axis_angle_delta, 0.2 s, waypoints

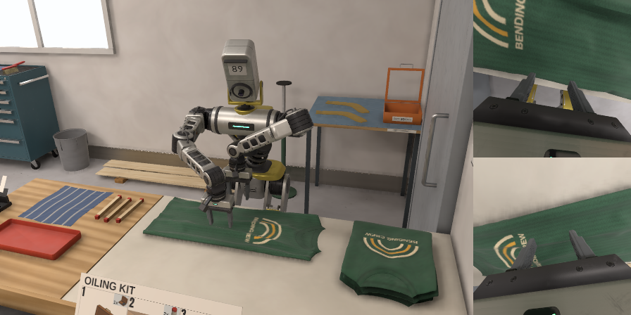R 507 42 888, -16 0 -99, 1 -100 0, 65. L 294 40 887, 1 0 -100, 1 -100 0, 65. Base. Camera 1726 554 1729, -86 -31 -40, -32 95 -4

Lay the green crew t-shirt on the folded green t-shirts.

right position: 0.0 0.0 -2.2; rotation: -0.01 -0.98 -0.20 0.2
left position: 0.0 0.0 -2.1; rotation: -0.05 -0.28 -0.96 1.3
base: 0.0 0.0 0.0
